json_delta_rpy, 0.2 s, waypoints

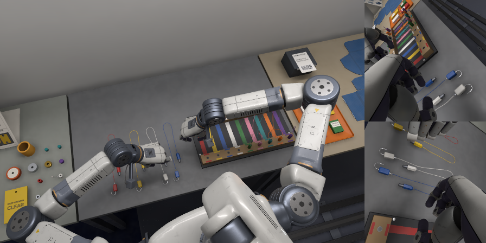R 429 -112 926, -10 -24 -96, 39 88 -26, 12, tips 17 28 106, 17 66 107, 6 43 74, -10 40 66, -21 39 60. L 391 58 919, 8 -5 -100, 12 99 -4, 9, tips 18 -30 107, 17 -65 108, 7 -43 74, -10 -40 65, -22 -39 59. Base. Camera 44 86 1936, 43 -16 -89, -34 -94 0

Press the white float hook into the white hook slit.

{"right": {"position": {"x": -17.2, "y": 46.8, "z": -13.1}, "rotation": {"roll": 6.4, "pitch": 5.0, "yaw": 6.3}, "thumb": {"thumb_x": -0.5, "thumb_y": 0.0, "thumb_z": 0.1}, "index": {"index_x": -0.1, "index_y": -0.2, "index_z": 0.0}, "middle": {"middle_x": -0.7, "middle_y": 0.1, "middle_z": 0.1}, "ring": {"ring_x": -0.1, "ring_y": 0.0, "ring_z": -0.1}, "little": {"little_x": -0.3, "little_y": -0.1, "little_z": 0.1}}, "left": {"position": {"x": 17.4, "y": 27.7, "z": -5.1}, "rotation": {"roll": 2.2, "pitch": 7.3, "yaw": 2.1}, "thumb": {"thumb_x": -0.7, "thumb_y": 0.9, "thumb_z": 0.3}, "index": {"index_x": -0.2, "index_y": 0.2, "index_z": 0.3}, "middle": {"middle_x": 0.0, "middle_y": -0.1, "middle_z": -0.6}, "ring": {"ring_x": 0.0, "ring_y": 0.0, "ring_z": 0.1}, "little": {"little_x": 0.7, "little_y": 0.5, "little_z": 0.2}}, "base": {"forward": 0.0, "left": 0.2, "turn_left": 0.0}}
